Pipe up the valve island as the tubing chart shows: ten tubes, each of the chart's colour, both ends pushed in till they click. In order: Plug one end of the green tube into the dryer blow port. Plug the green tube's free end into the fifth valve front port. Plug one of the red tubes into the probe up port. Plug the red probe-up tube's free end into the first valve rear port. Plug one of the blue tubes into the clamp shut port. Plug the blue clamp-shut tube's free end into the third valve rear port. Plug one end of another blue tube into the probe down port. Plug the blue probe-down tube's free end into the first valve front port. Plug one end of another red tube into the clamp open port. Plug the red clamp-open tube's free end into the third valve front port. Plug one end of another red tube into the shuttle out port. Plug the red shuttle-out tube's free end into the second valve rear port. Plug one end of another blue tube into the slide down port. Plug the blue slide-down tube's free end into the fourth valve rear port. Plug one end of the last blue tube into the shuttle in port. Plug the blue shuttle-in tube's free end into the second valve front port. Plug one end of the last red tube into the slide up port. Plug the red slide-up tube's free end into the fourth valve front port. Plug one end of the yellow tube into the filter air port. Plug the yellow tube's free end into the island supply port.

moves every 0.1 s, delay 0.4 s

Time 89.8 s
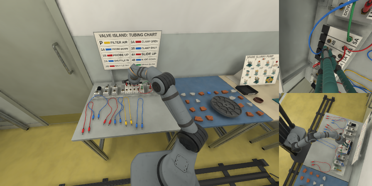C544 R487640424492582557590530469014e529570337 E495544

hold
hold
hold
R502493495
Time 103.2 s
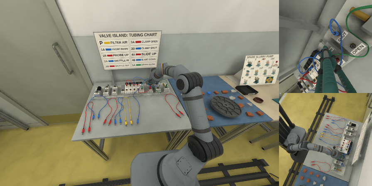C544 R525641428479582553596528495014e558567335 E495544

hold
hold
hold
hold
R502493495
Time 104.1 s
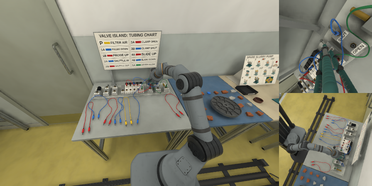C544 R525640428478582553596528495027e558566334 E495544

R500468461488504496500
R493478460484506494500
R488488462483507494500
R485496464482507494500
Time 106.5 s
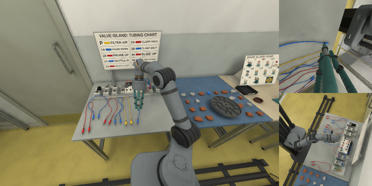C544 R498638350497582443584471454027e531567343 E495544

hold
R500506491494501500500
R500513482488501500500
R500516480484501501500
R500516480483502502500
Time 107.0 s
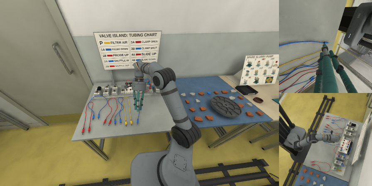C544 R498638350496582443584472454027e531567343 E495544

R499518482484502502500
R500520484487502501500
R499519490492501501500
R500515495
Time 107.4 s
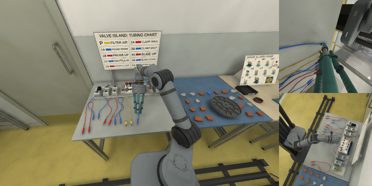C544 R498644342494567426584463459027e529574349 E495544

hold
R500502500
R500501500
hold
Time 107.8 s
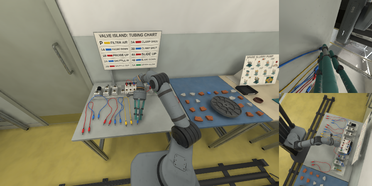C544 R498652337492557418583459463027e528581353 E495544

hold
R500502500500500499490
R500502500500500499490
R500503500500500500490
R501502500500500500476
hold
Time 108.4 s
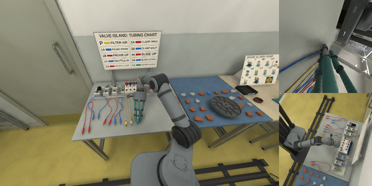C544 R498653337492557418583459463027e528581353 E495544

hold
hold
hold
hold
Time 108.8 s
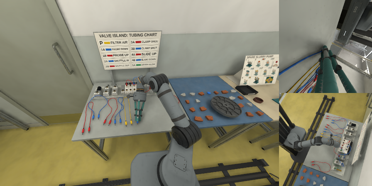C544 R498653337492557418583459463015e528582354 E495544

hold
hold
hold
R500484500502499500500
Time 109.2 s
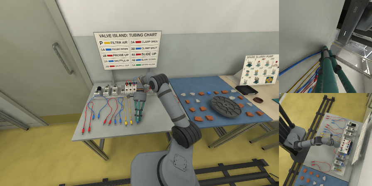C544 R498653337492557418583459463014e528582353 E495544

R500468500504499499500
R498456501509499499500
R496452505513498499500e505467474
R494455513516497498500e501474477
R492461520516497498500e494480485
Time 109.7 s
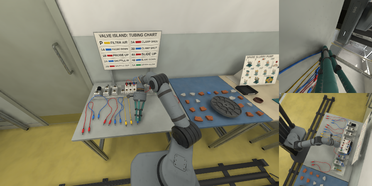C544 R498647337492560420583460462014e529576350 E495544

R489471526516498498500
R487480530517498498500
R488486531518497499500
R488490531518497499500
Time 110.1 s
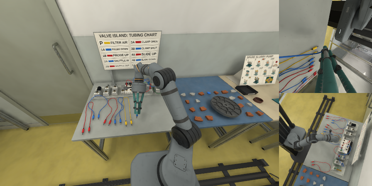C544 R496629341495575434584467457014e530564341 E495544

R488492530519498499500
R488493529519498500500
R489493528519497500500
R489493528519497500500
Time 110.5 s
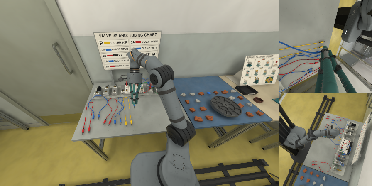C544 R491621354499589455585477453014e524561339 E495544

R489493528519498500500
R489493528518498501500
R489493528518497501500
R489494529519497501500e502502491
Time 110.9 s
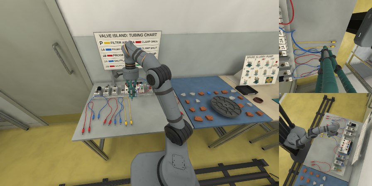C544 R486618366501598481587490451014e521559335 E495544

R489494529519498501500
R489494530519498502500
R488497532519497502500
R488502533518497501500
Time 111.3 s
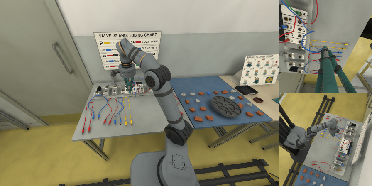C544 R481615379500599512589505454014e520559331 E495544

R488511534518497502500
R488522534518497502500
R491532527515498502500
R493538519510498502500
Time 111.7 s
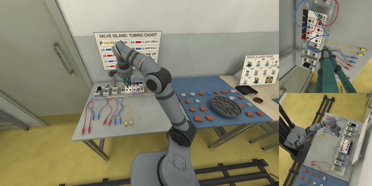C544 R476614393498592538590518461014e521561329 E495544

R496534512
R498525507
R499514504500500500500
hold
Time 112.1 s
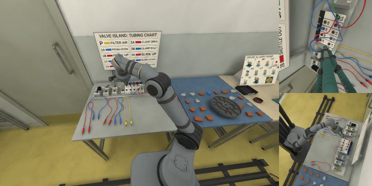C544 R472624404495583556590527467014e521568327 E495544

hold
R501500499
hold
hold
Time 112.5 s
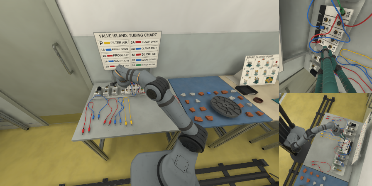C544 R470633407494581558590529469014e521571328 E495544

hold
hold
hold
R500501500
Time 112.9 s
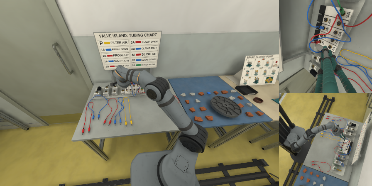C544 R471633407494581558590529469014e521571328 E495544

R500502500
R500503499
R501504499
R501504499
R501503499
R500504499
R500505499
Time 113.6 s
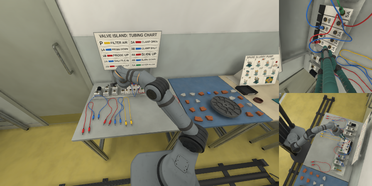C544 R471634407494581558590529468014e521571328 E495544

R500505500
R500505500
R500505500
R500505500
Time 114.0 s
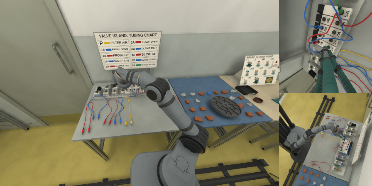C544 R471636406494581558590529468014e521572328 E495544

R500505500
R500505499
R500506500
R500508500
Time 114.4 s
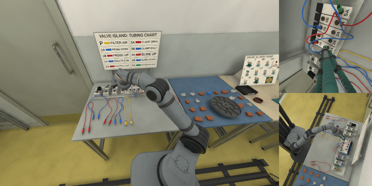C544 R471638406494581558590529469014e521573328 E495544

R500508500
R500508500
R500509500
R500511500
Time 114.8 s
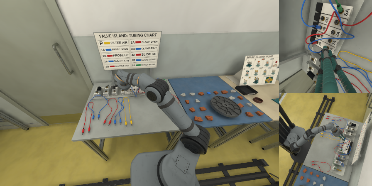C544 R471639407494581558590529469014e521573328 E495544

R500501500499500500500
hold
hold
hold
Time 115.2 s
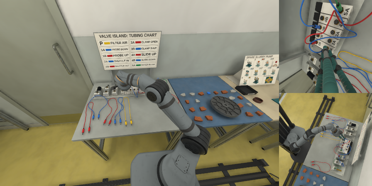C544 R471640407494580559590530469014e521574328 E495544

hold
hold
R500504499
R500508499
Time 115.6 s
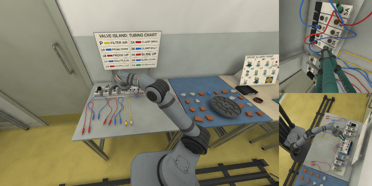C544 R471640406494581558590529469014e521573328 E495544

R500511498
R500514498
R500518498497500499500
R500521498
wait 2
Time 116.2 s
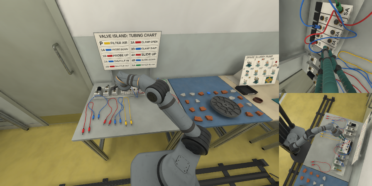C544 R471640407493579561590531470014e521574327 E495544

R500511498
R500506499
R500502500
R500499500
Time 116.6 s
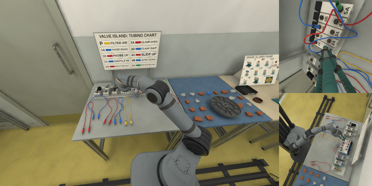C544 R471641407493579561590531470014e521575327 E495544

R500498500
hold
hold
R500498500500500500513
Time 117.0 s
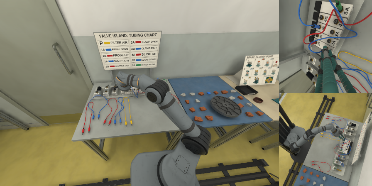C544 R471641406494581558591529469014e521574328 E495544

hold
hold
R501501500
hold
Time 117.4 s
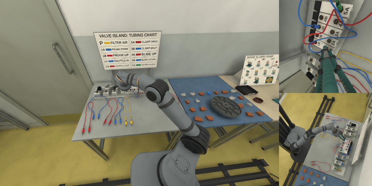C544 R471641406494582558591529469016e521573328 E495544

hold
R500493495
R501481486
R505469477
